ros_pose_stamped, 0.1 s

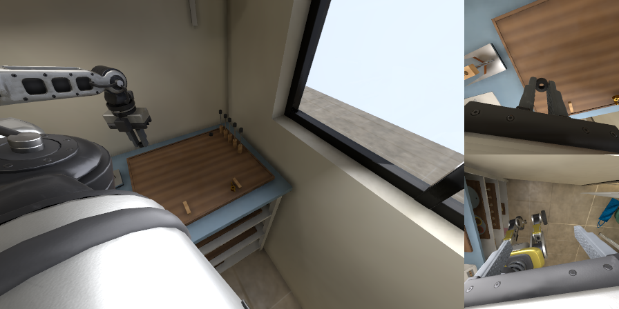R 249 -205 406, 0 0 -100, 0 -100 0, 110. L 209 586 176, 1 1 -100, 68 -73 0, 20. Base. Head 43 44. Camera 100 56 539, 53 49 -69, 68 -73 0
right_pose: {position: {x: 0.2493, y: -0.2048, z: 0.4061}, orientation: {x: -1.000, y: 0.000, z: 0.000, w: 0.000}}
right_gripper: {position: 0.1100}
left_pose: {position: {x: 0.2089, y: 0.5857, z: 0.1762}, orientation: {x: -0.931, y: -0.365, z: -0.005, w: 0.001}}
left_gripper: {position: 0.0197}
base: {forward: 0.0000, left: 0.0000, turn_left: 0.000}
head: {pan: 0.751, tilt: 0.760}

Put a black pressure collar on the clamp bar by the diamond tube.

right_pose: {position: {x: 0.2492, y: -0.2047, z: 0.4061}, orientation: {x: -1.000, y: 0.000, z: 0.000, w: 0.000}}
left_pose: {position: {x: 0.1689, y: 0.6154, z: 0.1942}, orientation: {x: -0.924, y: -0.381, z: -0.005, w: 0.001}}
left_gripper: {position: 0.0103}
